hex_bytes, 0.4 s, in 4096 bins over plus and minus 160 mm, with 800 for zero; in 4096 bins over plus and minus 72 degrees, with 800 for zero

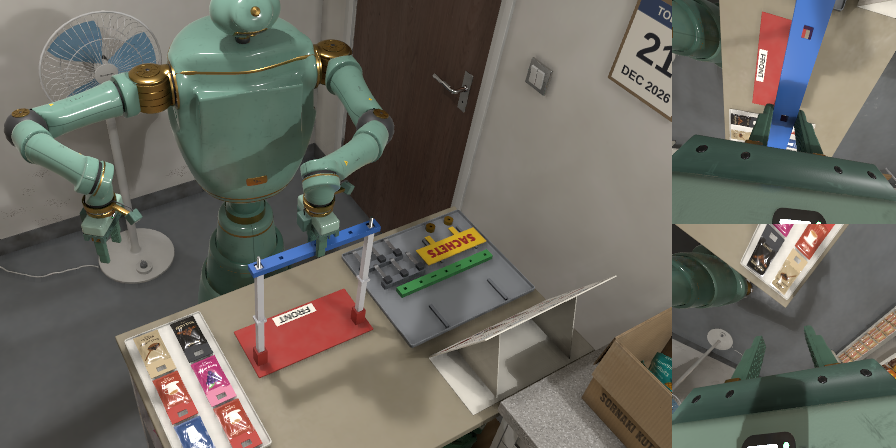R -432 1191 1097, 0 100 -1, -17 0 -99, 55. L 32 1173 1114, 1 100 0, 49 0 -87, 30. Base. Camera 1543, 5 70 71, 100 -7 0

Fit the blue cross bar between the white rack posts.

8008008008008008008008048008C2800800800FFF800800800
